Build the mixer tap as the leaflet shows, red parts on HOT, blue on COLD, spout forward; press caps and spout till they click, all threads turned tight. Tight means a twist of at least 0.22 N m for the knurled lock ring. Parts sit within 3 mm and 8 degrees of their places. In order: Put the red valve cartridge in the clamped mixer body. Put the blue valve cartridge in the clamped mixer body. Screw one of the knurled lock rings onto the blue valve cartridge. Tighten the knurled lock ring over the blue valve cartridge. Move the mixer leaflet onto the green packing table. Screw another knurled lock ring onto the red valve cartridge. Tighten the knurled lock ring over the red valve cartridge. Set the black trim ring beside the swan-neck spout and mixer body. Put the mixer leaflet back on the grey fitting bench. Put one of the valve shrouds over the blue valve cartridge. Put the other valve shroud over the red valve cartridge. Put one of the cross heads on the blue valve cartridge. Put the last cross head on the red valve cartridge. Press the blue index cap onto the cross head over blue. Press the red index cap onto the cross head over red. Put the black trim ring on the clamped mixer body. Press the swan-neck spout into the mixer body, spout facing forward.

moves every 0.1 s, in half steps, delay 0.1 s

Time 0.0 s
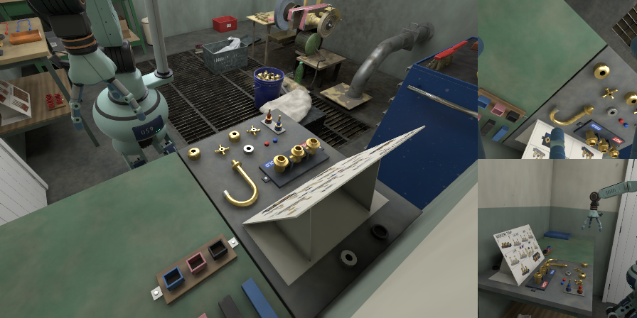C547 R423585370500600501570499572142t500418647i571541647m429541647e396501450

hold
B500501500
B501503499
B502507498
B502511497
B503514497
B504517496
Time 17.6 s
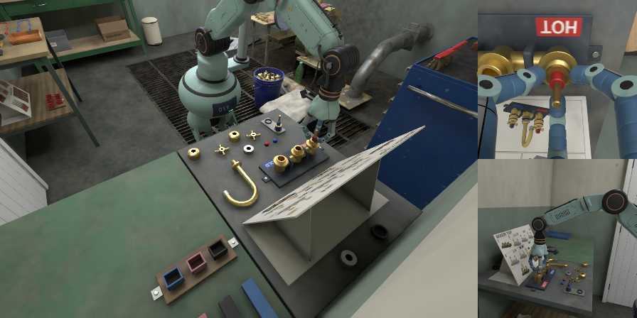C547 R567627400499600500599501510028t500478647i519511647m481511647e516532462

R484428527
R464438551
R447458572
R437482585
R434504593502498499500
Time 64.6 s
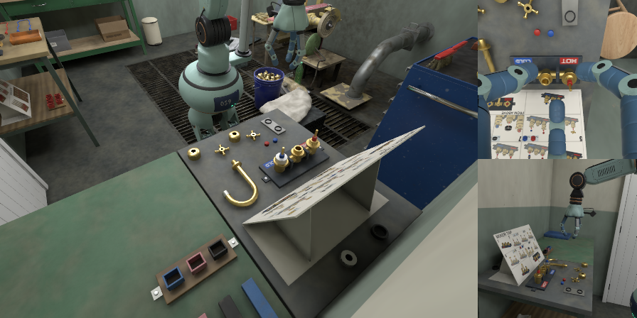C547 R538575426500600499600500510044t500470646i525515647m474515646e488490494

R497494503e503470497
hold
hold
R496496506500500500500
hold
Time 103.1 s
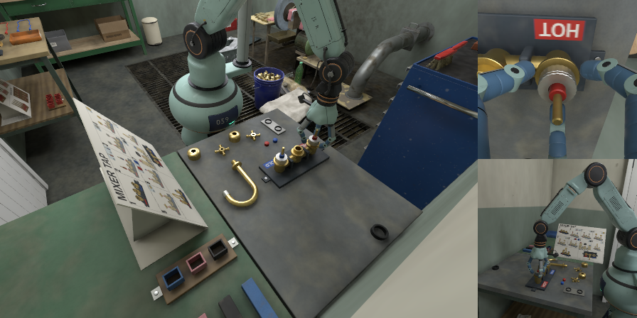C547 R567633400499600500597501524051t500467646i529517646m471517646e519504433

R500500500500382500500
R500500500500380500500
R500500500500380500500
R500500500498382501500
R500500500498382501500
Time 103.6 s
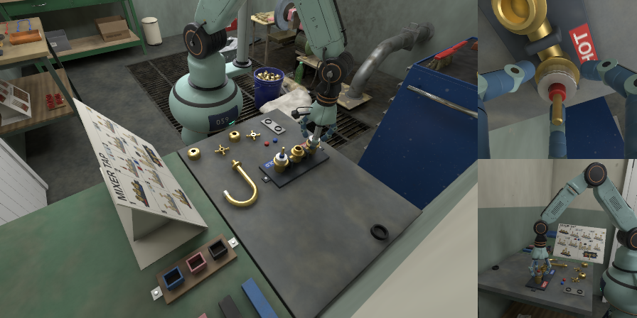C547 R567633400500600500520500598051t500467646i529517646m471517646e519504433

R500500500500390500500t500505500i496497500m504497500
R500500500500430500500t500502500i498498500m502499500
Rt500510497i487492496m513492496
Rt500504500i496498500m503498500
R500500500500500500500t500503501i497499501m502499501
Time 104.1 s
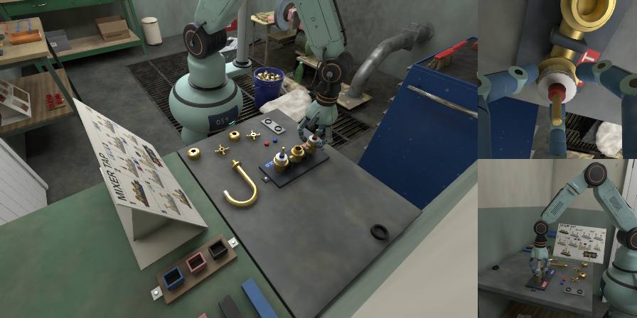C547 R567633400500600500458500591037t500473645i523513645m478513645e519504433

Rt500499501i499500501m500500501
Rt500510496i486492494m514492494
Rt500522490i473484484m527484485
Rt500518493i478487488m522487489
Rt500514495i481490491m518489491
hold
Rt500513495i482490492m517490492
Rt500512495i483491492m516490492
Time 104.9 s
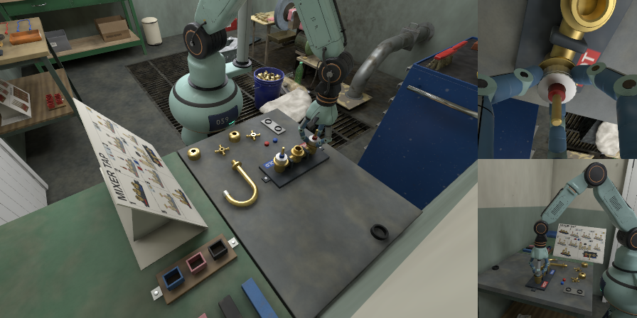C547 R567633400500600500458500591032t500476646i520512646m480512645e519504433

R500500500500508500500i484491492m515491493
R502500499500550500500t500511495
R502500499500594500500
R502500499500616500500t500512495m516490492
R500500500500620500500t500513494i481490490m517489491
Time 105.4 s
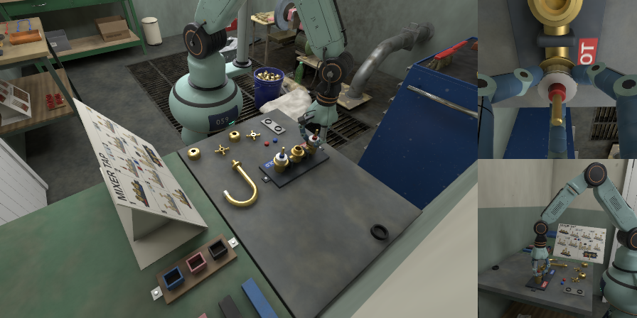C547 R567633400500600500503500600032t500476645i521511646m480512645e519504433

R500500500500618500500
R500500500500620500500
R500500500499620498500
R500500500499620498500
R502500499502618499500t500514494i481490490m518489490
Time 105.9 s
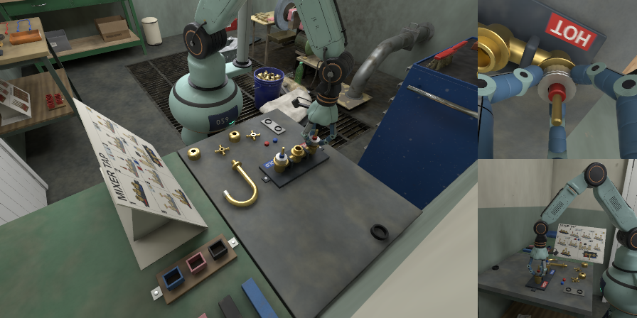C547 R567633400500600499591501541032t500476645i520511646m479512645e519504433

R502500499502618499500
R499500498500620500500
R500500500500618500500
R500500500499620498500
R500500500499620498500
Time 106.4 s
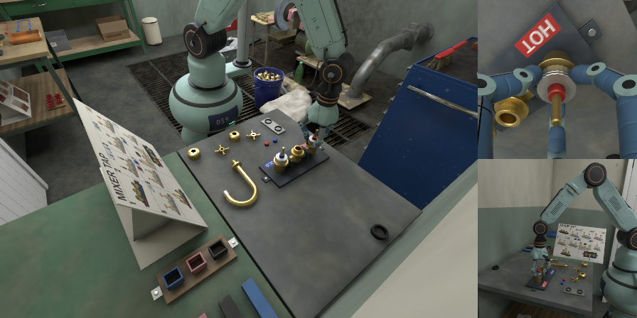C547 R567633400499600500576501435032t500476645i520511645m479511645e520505432

R500500500500618500500
R500500500500620500500
R500500500500618500500
R500500500499618498500
R500500500499618498500
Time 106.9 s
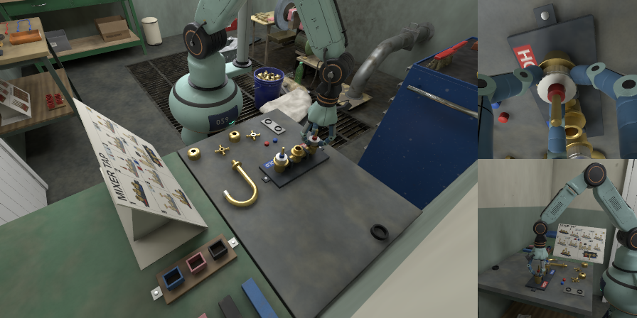C547 R567633400499600500475500403032t500476645i520511645m479512645e520505432

R500500500500620500500t500515494i480490490m519489490
R500500500500618500500
R500500500500612500500t500511496i485492493m515492493
R500500500500570500500t500504499i495497498m505497498
R500500500500526500500t500499500i501500500m499500500
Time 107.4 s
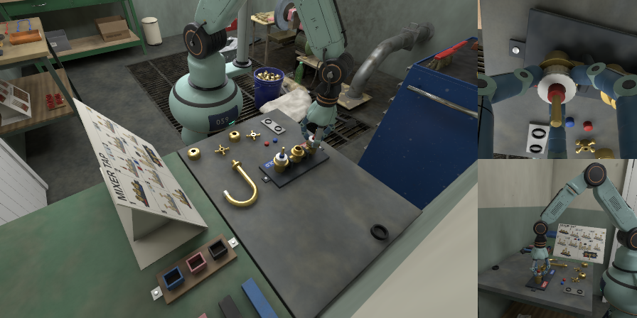C547 R567633400500600500404500473032t500476645i520512646m479512645e519505432

Rt500497500i503502500m497501500
Rt500495500i504502500m496502500
Rt500492500i507504500m493504500
Rt500494501
Rm496502501
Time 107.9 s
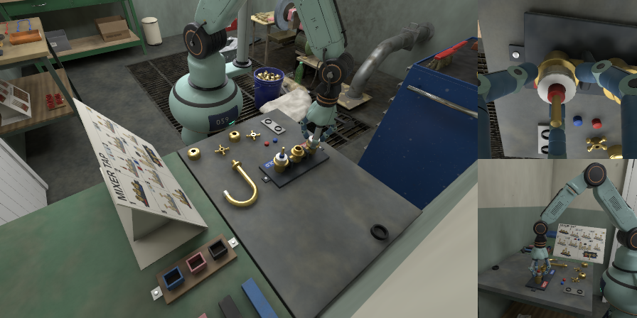C547 R567633400500600500402500478045t500469646i526515646m474515646e519505432

R500500500500490500500
R500500500500450500500
R500500500500406500500
R500500500500386500500i500500501
R500500500500380500500
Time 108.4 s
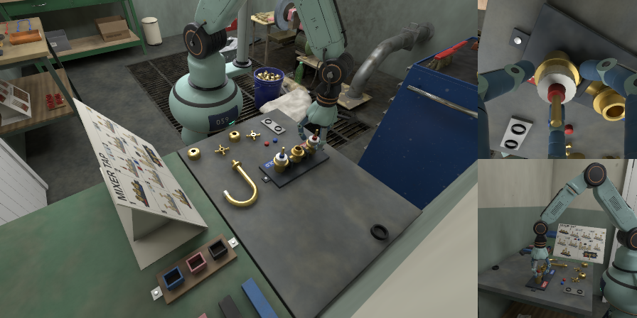C547 R567633400500600500424500436051t500467647i529516646m471516647e519505432

R500500500500382500500
R500500500500382500500
R500500500500380500500
R502500499500382500500
R502500499500382500500
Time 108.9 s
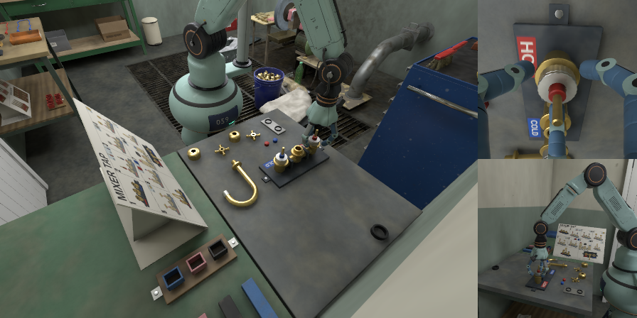C547 R567633400500600500525500403051t500467647i529516647m471516647e519505432

R500500500500382500500
R500500500498380501500
R500500500498380501500
R501500502501382502500
R500500500501382502500
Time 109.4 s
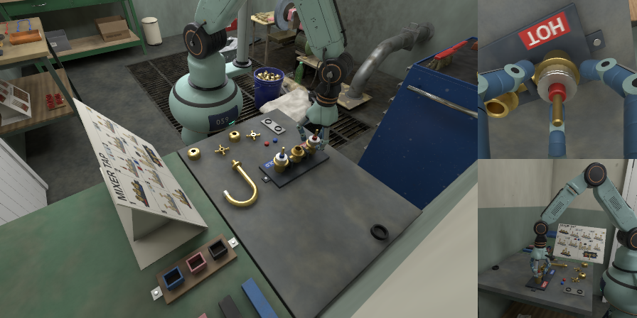C547 R567633400500600500598500480051t500467647i529516647m471516647e519505432

R500500500500382500500
R500500500500380500500
R500500500498382501500
R500500500498380501500
R500500500501380502500
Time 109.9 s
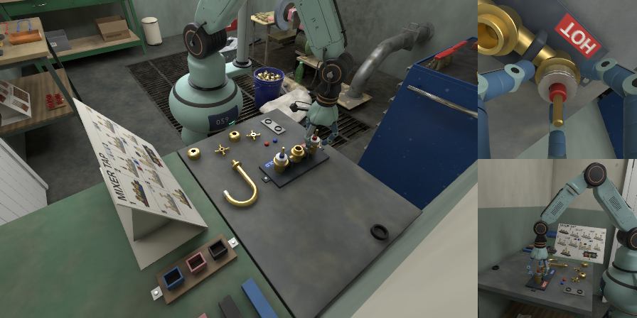C547 R567633400500600500561500580051t500467647i529516647m471516647e520505432

R500500500501382502500
R500500500500384500500
R500500500500390500500t500506500i494497500m505497500
R500500500500430500500t500504499i496498499m503499499
R500500500500476500500t500511496i485492494m514492495
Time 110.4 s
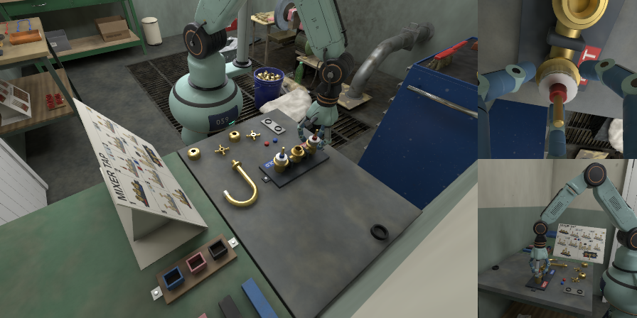C547 R567633400499600500462500592046t500469647i527515647m473515647e520505432

Rt500505500i495497500m504498500
Rt500502501i500500501
Rt500500501i496498499m503499499
R500500500t500510495i483490491m516491492
Rt500512494i482489490m518490491
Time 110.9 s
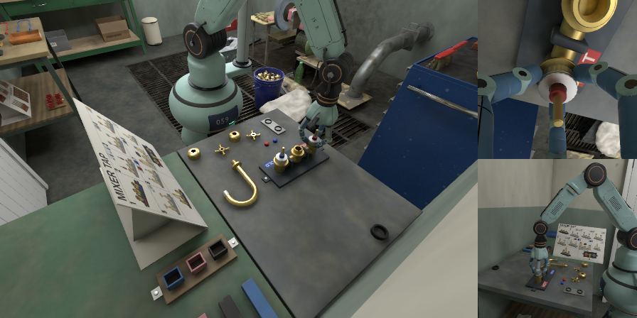C547 R567633400500600500458500591035t500474646i522513646m478512646e520505432

Rt500513494i481489490m519490491
Rt500514494i480488489m520489490
Ri479488489m521489489
Rt500515493i478488488
Ri478487488m522489488
R500498500500508500500t500516493i477487487m522488488
R500498500500548500500m523488487
R500498500500594500500t500517492i476487486
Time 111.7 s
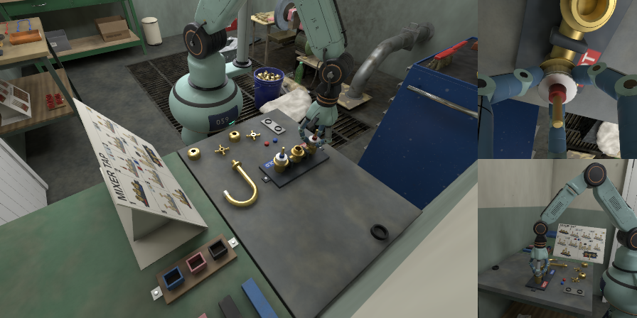C547 R567633400500600500460500592032t500476645i521512645m480512645e520505432

R500498500499614498500t500518491i474486484m524486485
R500498500499618498500t500521490i471485482m527484483
R500498500502618499500
R499498498502618499500
R498498501500620500500
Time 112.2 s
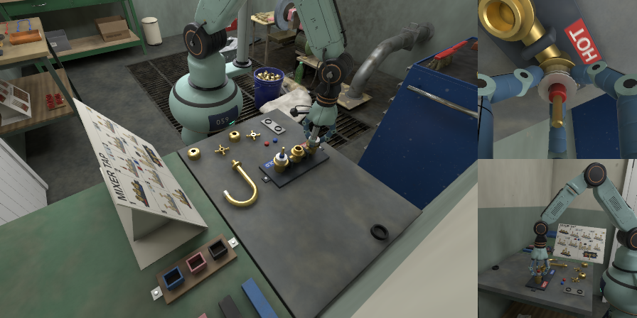C547 R567633400500600500556500583031t500476645i521511645m480512645e519505432

R498498501499620498500
R498498501501618497500
R500498500502620499500
R500498500502620499500
R500498500499618498500
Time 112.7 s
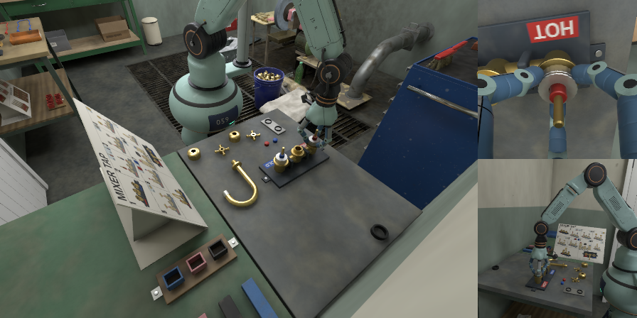C547 R567633400500600500599500485031t500477645i521511645m480512645e519505432

R501498502499618498500i470486482m526483482
R501498502500618500500
R500498500502620499500
R500498500501618497500
R500498500499618498500
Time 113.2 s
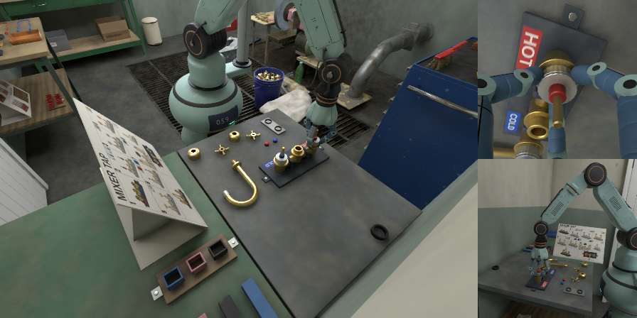C547 R567633400500600500531500405031t500476645i520512645m480511645e520505432

R501498502500614500500
R501498502500590500500
R500498500499562498500
R500498500499548498500
R500498500500546500500
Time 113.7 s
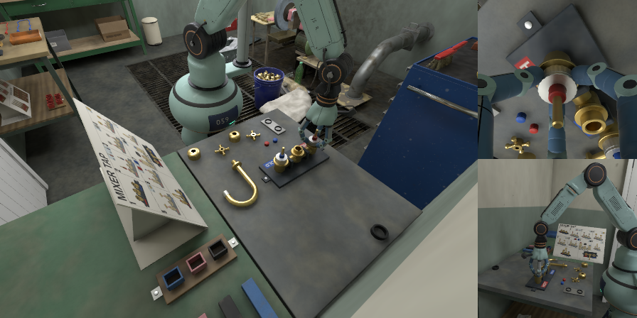C547 R567633400500600499445499417031t500477645i520512645m480511645e520505433

R500498500500546500500
R500498500500546500500
R500498500500546500500
R500498500500544500500
R500498500499546498500
